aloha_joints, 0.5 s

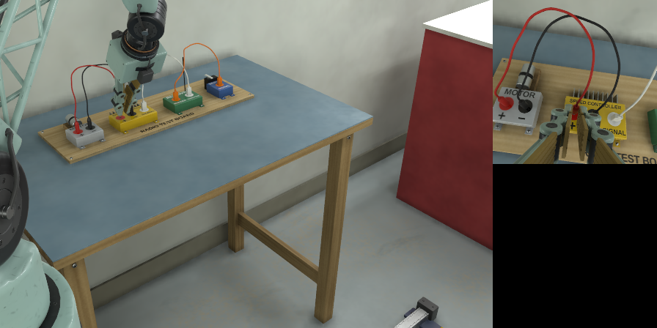R joints -41 49 106 82 23 -126, 604 670 82, 0 52 -86, 100 1 0, 9. Torso joints 221. Camera -51 -632 783, 55 65 -53, 77 -64 0
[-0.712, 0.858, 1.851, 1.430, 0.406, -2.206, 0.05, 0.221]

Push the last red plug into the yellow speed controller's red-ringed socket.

[-0.713, 0.887, 1.849, 1.493, 0.401, -2.273, 0.00, 0.221]
